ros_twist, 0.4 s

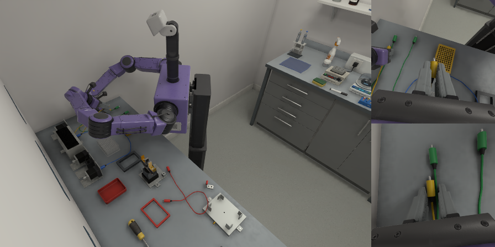R 539 -170 868, -30 -42 -86, -81 59 -1, 24. L 448 25 1079, -42 -54 -73, -79 61 0, 14. Base. Camera -53 1027 1933, 2 -72 -69, -100 -5 3

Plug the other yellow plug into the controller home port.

right_twist: {linear: {x: 0.000, y: 0.000, z: 0.002}, angular: {x: 0.00, y: 0.00, z: 0.00}}
right_gripper: {position: 0.024}
left_twist: {linear: {x: 0.000, y: 0.000, z: 0.000}, angular: {x: 0.00, y: 0.00, z: 0.00}}
left_gripper: {position: 0.000}
cmd_vel: {linear: {x: 0.000, y: 0.000}, angular: {z: 0.000}}
